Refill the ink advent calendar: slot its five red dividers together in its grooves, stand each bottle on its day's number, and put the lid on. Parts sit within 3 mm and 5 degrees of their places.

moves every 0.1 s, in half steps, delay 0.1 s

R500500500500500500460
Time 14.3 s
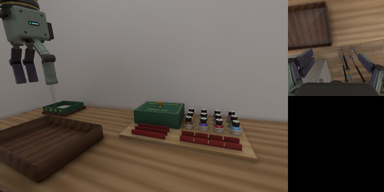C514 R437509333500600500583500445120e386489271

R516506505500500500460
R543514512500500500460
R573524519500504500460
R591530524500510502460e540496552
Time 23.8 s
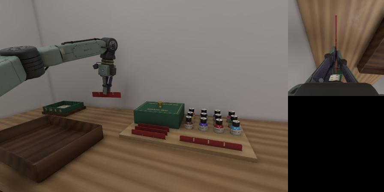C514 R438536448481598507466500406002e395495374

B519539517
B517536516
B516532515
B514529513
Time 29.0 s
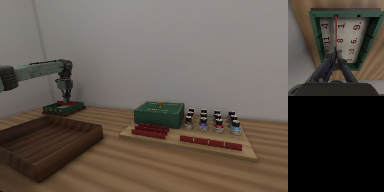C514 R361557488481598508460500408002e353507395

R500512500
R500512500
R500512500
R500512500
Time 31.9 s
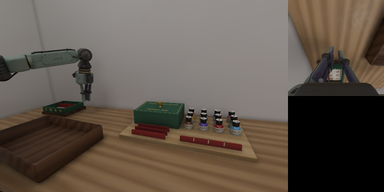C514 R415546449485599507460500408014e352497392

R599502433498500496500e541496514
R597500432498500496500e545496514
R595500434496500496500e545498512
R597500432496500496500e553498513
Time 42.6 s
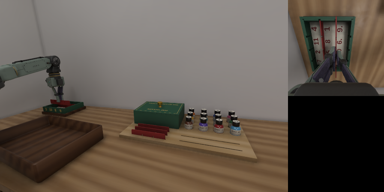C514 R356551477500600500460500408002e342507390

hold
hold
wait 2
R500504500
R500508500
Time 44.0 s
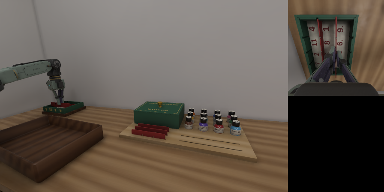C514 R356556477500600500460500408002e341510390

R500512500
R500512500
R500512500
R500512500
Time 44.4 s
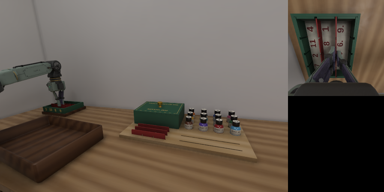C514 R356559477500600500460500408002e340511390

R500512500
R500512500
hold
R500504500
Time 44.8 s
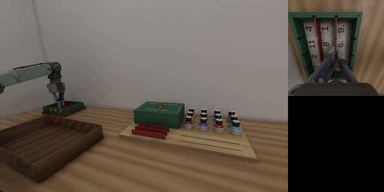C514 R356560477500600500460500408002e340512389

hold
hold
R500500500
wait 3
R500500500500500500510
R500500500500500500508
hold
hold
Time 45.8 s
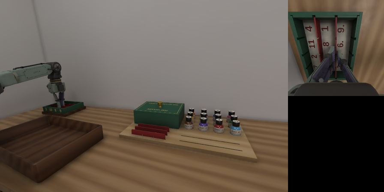C514 R356560477500600500460500408012e340512389

hold
hold
R502476500
R506448496
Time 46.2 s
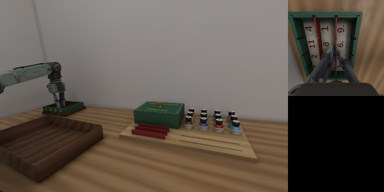C514 R356559477500600500460500408014e340512390

R527426485
R547426472
R572450457500500498500e484478489
R591474448e481488487
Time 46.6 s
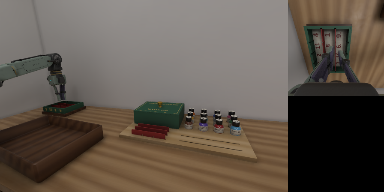C514 R365545472500600500460500408014e339506388

R597496442496500496500e484500489
R601500441494500492500e492506496
R603502441494500492500e498496498
R603500441496500492500e500488498
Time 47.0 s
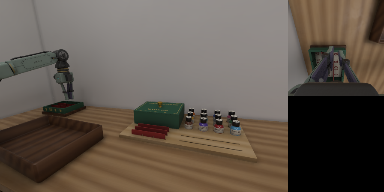C514 R385545460503600499460500408014e337505386

R601500441496500492500e504490500
R601502441494500490500e512496507
R603502441494500490500
R601500443494500492500
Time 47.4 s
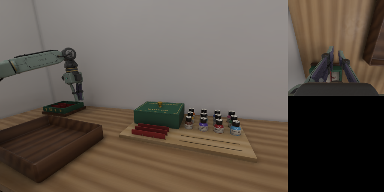C514 R406545448509600496460500408014e339504387

R601500443496500492500e525506515
R601500443496500492500e527504515
R599500443496500492500e533502518
R601500441496502492500e539502520
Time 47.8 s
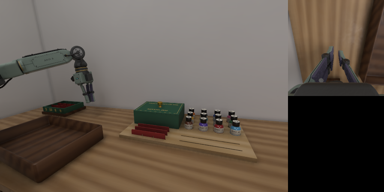C514 R426545436514599494460500408014e345505391

R601500441496502492500e543502520
R601500441496500492500e547502520
R599500443496500492500e547502518
R599500443496500492500e551504518
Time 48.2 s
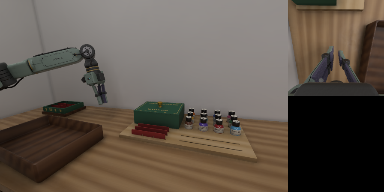C514 R447545424518598492460500408014e354505395

R601500441496500492500e557506519
R601500441496500490500e561514519
R599500445496500492500
R599500445496500492500
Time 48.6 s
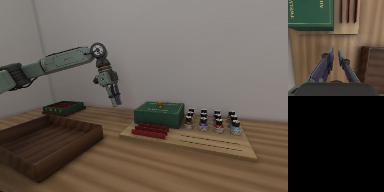C514 R467545412524597490460500408014e367507398

R599500443496502492500e574504511
R599500441496502492500e572502507
R601500441496500492500e574498503
R599504443496500492500e574498499
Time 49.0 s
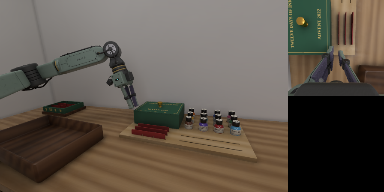C514 R488545399528595487459499409014e383507400

R588514450498500494500
R572526457
R549532472
R525530487
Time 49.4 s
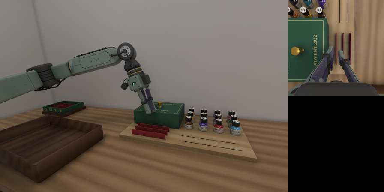C514 R503549390530594486459499409014e396509399

R508524496
R502516498
R500508500
R500504500
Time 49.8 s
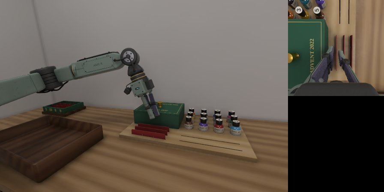C514 R505553390531594486459500409014e397511400

hold
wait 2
R500520498e494506502
R500540498e496512502
R500548498
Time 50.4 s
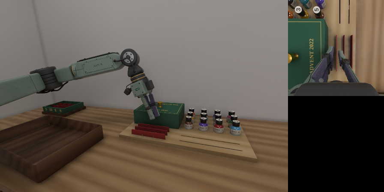C514 R505555390531594486459500409014e396512400

R498540500
R500524500
R500514500
hold
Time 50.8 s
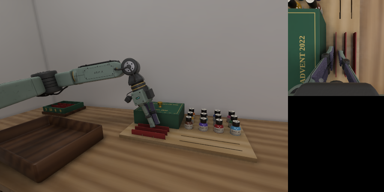C514 R505562390531594486459500409014e396515400

hold
hold
R500500500500500500486
hold
hold
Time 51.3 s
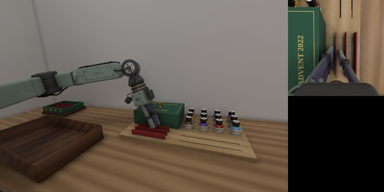C514 R505563389531594486459500409012e396515400

hold
hold
hold
hold
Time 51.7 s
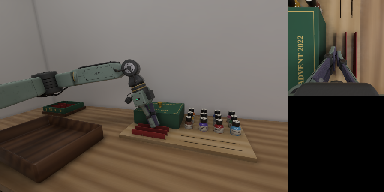C514 R505563389531594486459500409002e396515400

hold
R500478500
R498452502
R490422506e492462498
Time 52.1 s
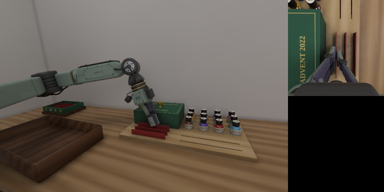C514 R504559390531594486459500409002e396514400

R477406515e482454497
R451416530e460458498
R426444545500498500500e434480501
R407472558500486500500e414494502
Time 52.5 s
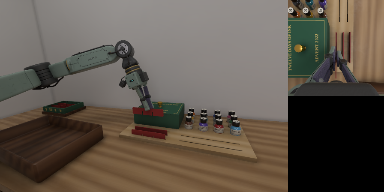C514 R495543395531594487460501408002e388506400

R403490562498476500500e404498498
R399500563498470502500e400498491
R401502561500468502500e405498486
R401500561500466502500e407500482
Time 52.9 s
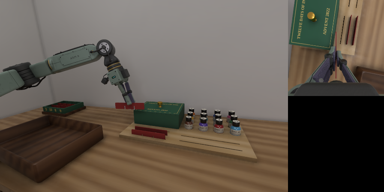C514 R475541408534594493479500402002e367506398

R401500561500466500500e411502478
R399500563500466500500e413504474
R401502561500468502500e423504472
R399500563500466502500e429502471
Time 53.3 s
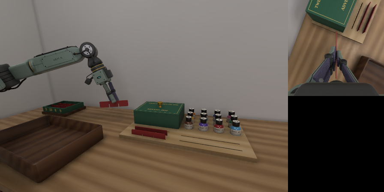C514 R454541421535594501503500400002e350507393

R399500563500466502500e435498469
R399500563500466500500e437500467
R401500561500468500500e443502467
R401500561500468500500e449502468
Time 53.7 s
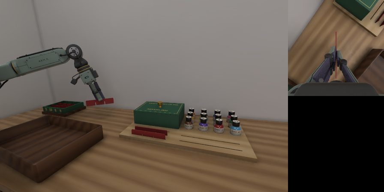C514 R433541434533594509526500404002e336507387

R397500563500466502500e453500468
R399500561500466502500e459500470
R399500563500466502500e465498472
R401502561500468500500e469498475
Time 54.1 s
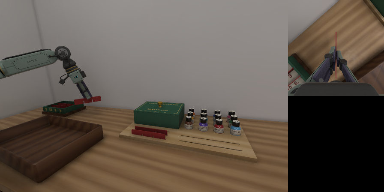C514 R412541447530594516549499413002e328507380

R401500561502468500500e475498479
R401500561502466500500e479496481
R397500563500466502500e485498485
R399500563500466502500e490494490
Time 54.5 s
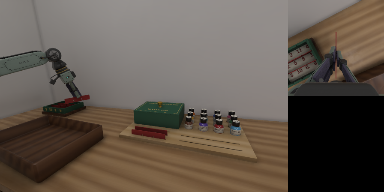C514 R392541460525594523568499427002e323507377

R399500561502466500500e490494490
R397500563502466500500e496498496
R397498561502466502500e504498504
R399500561500466502500e510494506
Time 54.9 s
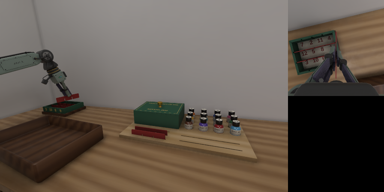C514 R371541473520594528583499445002e323507376

R401502563502466502500e515494513
R409514558502476500500e517502517
R420526550502486500500e517512519
R446534534
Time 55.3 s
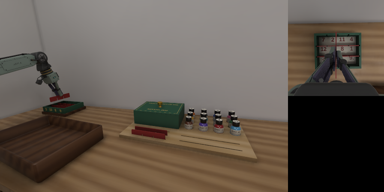C514 R352544484515594531592499460002e326507379

R471534519
R492526508
R498516502500500502500
R500508500
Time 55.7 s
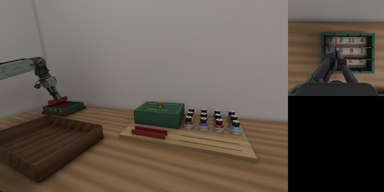C514 R347549487514594532592500461002e326510380

R502504500
hold
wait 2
R500502500
R500506502
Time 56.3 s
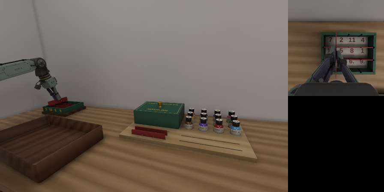C514 R348550487513594531592500461002e326510380

R500508502
R500510500
R500512500
R500512500
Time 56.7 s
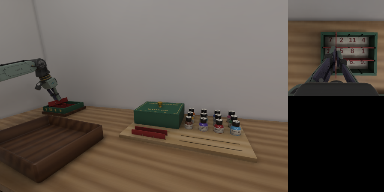C514 R348552487513594531592500461002e326511380

R502512500
R500512500
R500512500
R500512500
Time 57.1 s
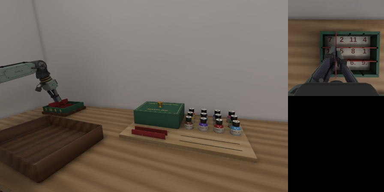C514 R348554487513594531592500461002e326513380

R500512500
R500512500
R500512500
R500512500
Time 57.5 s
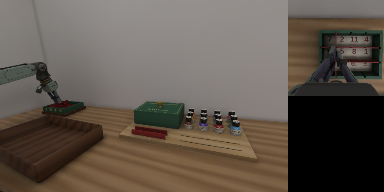C514 R348557487513594531592500461002e326514380

R500512500
R500510500
hold
hold
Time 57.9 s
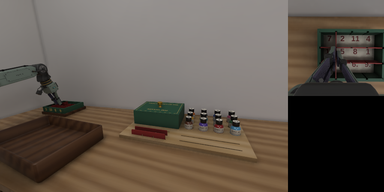C514 R348559487513594531592500461002e325515380

hold
R500500500500500500510
R500500500500500500508
hold
hold
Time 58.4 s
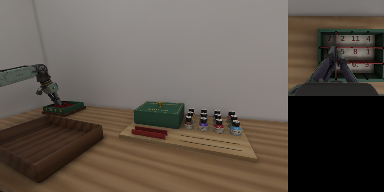C514 R348559487513594531592500461011e325515380

R500502500
hold
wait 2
R502474498e502478500
R510448492
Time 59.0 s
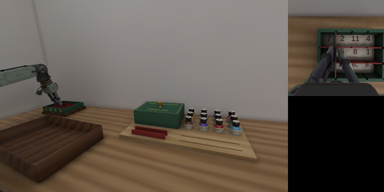C514 R348559487513594531592500461014e325514380

R541442474
R572460451500502500500
R593480438500512500500e475486475
R597492434500520500500e481492481
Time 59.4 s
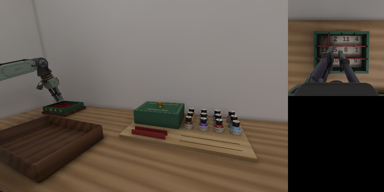C514 R358549480513594532592501460014e322509376

R599500435498528498500e488500489
R603500433498532498500e492504494
R597502434498534500500e496502496
R601500433498536500500e502504502
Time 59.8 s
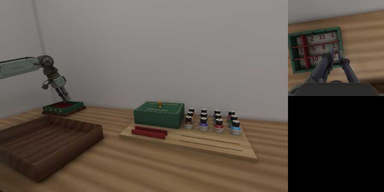C514 R378548467519594529582501443014e320509374

R601500433498536498500e506504506
R599500435498534498500
R601502433500534500500
R601500435500534500500e519504519
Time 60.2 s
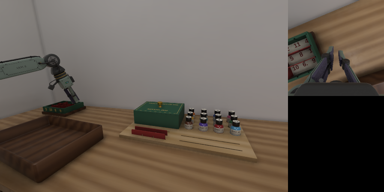C514 R398548453526594523566500425014e322510376

R599500435498534498500e523500521
R599500433498534498500e529500525
R597500434500534500500e535504530
R599500435500534500500e541500532
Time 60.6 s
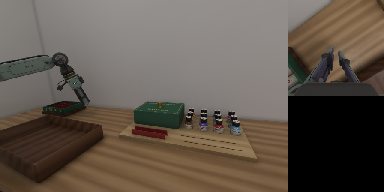C514 R419548439530594516546500411014e328510381

R595500436498534500500e545496532
R597500432498534500500e550498534
R597500434500532500500e554500535
R601500433500534498500e564502537
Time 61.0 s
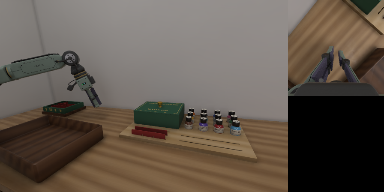C514 R439548425533594508523500403014e338509388

R599500435500534498500e568500535
R595500434498532500500e573498533
R597500434500534500500e579498532
R597500434500534500500e581498528
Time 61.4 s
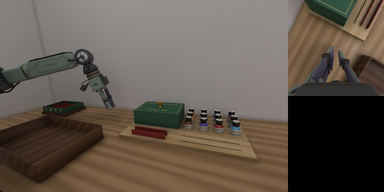C514 R459548412534594500499500400014e354509395

R599500433500534498500e591502526
R597500432500532498500e591500520
R599500433500534498500e597502517
R597504434500532500500e600502511
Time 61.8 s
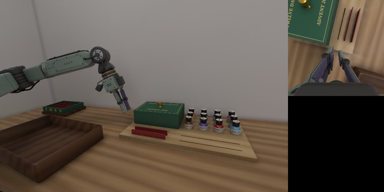C514 R479549398533594492475500403014e373509400

R589506440500524500500e596500504
R581512446500516498500e582502500
R560514459500508498500
R537514476
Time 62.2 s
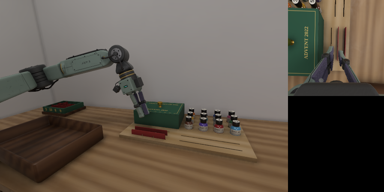C514 R498550385531594486460500408014e391509400

R519514487
R510512494
R504508498
hold
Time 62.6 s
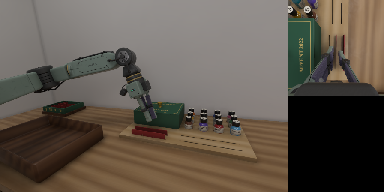C514 R501553383531594486460500408014e394510400

hold
hold
R500502500
hold
hold
